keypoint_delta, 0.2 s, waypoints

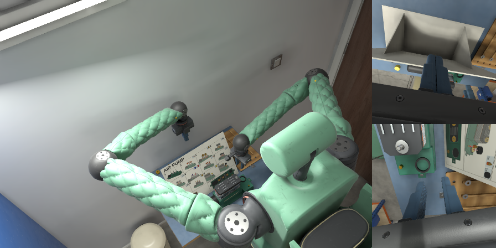R 152 1474 914, 0 100 -1, -66 0 75, 25. L -135 1318 1003, 8 99 -12, 85 0 53, 0. Base. Camera 1636, -8 76 64, 99 10 0

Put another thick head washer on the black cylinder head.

R518520544505501501491500500 L500500501505500501497500496 B500500500
